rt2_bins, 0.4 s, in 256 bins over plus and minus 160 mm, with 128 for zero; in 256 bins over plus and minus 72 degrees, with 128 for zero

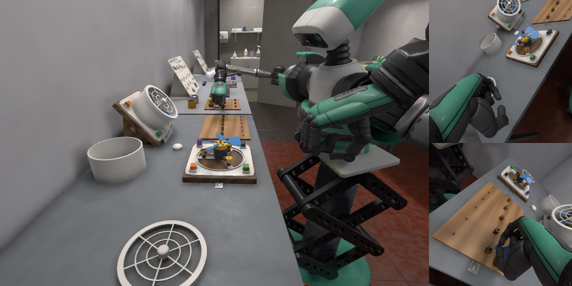R 369 -430 906, 1 0 -100, 17 99 1, 0, tips 17 35 106, 19 54 108, 6 44 64, -10 42 57, -22 41 52. L 306 358 1048, 0 0 -100, -81 58 0, 4, tips 17 -33 106, 18 -60 108, 7 -43 74, -10 -40 66, -21 -39 60. Camera 523 656 1237, -9 -90 -43, -99 11 -1

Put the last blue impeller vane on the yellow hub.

0 128 131 131 128 128 130 254 128 128 128 128 128 128 128 128 128 128 128 128 128 128 128 128 128 128 128 128 128 245 128 128 128 128 128 128 128 128 128 128 128 128 128 128 128
